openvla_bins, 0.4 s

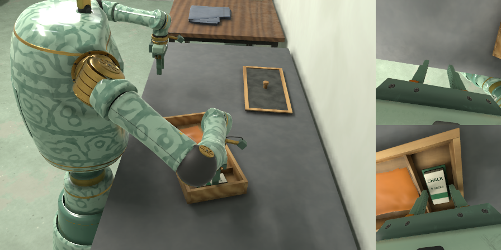R 77 165 1262, -3 82 57, 26 56 -79, 53. L -117 -240 1679, -3 83 55, -11 55 -83, 47. Base. Camera 897, 2 -82 -57

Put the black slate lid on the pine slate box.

131 108 83 128 99 108 123 154 100 187 130 73 89 129 128 128 128
